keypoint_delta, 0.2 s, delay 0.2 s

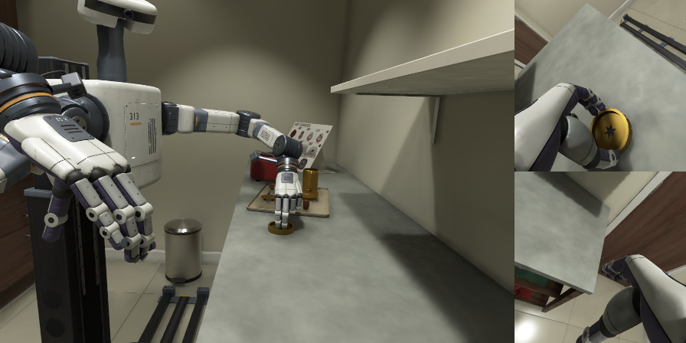R -175 147 345, 0 100 0, 98 0 -20, 96, tips 15 -12 123, 21 106 124, 4 106 125, -13 107 122, -28 104 102. L 78 314 901, 0 100 0, 5 0 100, 63, tips 16 -5 125, 24 -84 126, 7 -84 125, -10 -41 61, -22 -40 55. Base. Camera 1147, 1 19 98, 100 -3 0

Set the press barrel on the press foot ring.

L500500500500500506500500494t499501500i500495500m500495500r500500505l500500503 B500500500
